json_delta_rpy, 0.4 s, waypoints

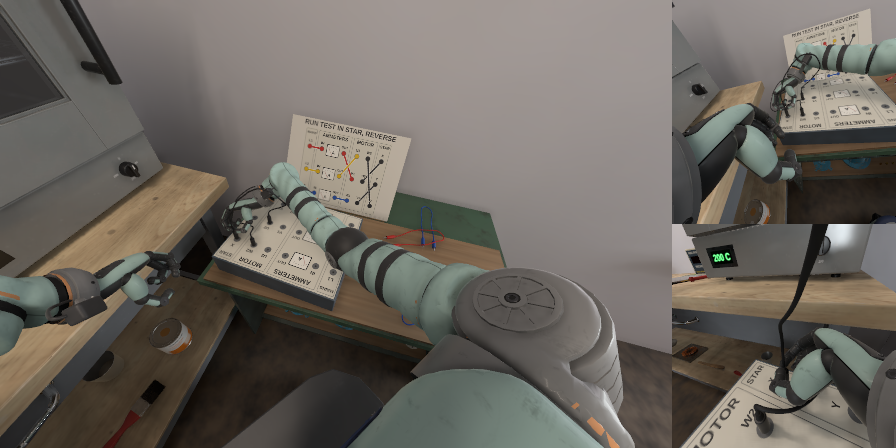R 593 -78 113, -50 56 -66, 76 65 -2, 0, tips 15 30 90, 16 47 91, 6 37 62. L 430 48 225, -20 -43 -88, -91 42 0, 11, tips 14 -22 90, 14 -57 92, 6 -36 62. Base. Head -36 41. Camera 143 -49 613, 50 -44 -75, -57 -81 9

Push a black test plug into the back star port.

{"right": {"position": {"x": -1.6, "y": 1.2, "z": -6.0}, "rotation": {"roll": -0.3, "pitch": -0.3, "yaw": 0.0}, "thumb": {"thumb_x": 0.9, "thumb_y": 5.8, "thumb_z": -2.9}, "index": {"index_x": 1.3, "index_y": -6.2, "index_z": -3.0}, "middle": {"middle_x": 0.0, "middle_y": 0.0, "middle_z": -4.3}}, "left": {"position": {"x": 0.2, "y": 0.0, "z": -0.3}, "rotation": {"roll": 0.8, "pitch": -0.1, "yaw": -0.4}, "grip": 0.15, "thumb": {"thumb_x": 0.4, "thumb_y": 0.4, "thumb_z": -0.3}, "index": {"index_x": -0.4, "index_y": 0.1, "index_z": 0.0}, "middle": {"middle_x": 0.0, "middle_y": 0.0, "middle_z": 0.1}}, "base": {"forward": 0.3, "left": 0.2, "turn_left": 0.0}, "head": {"pan": 1.0, "tilt": -0.3}}
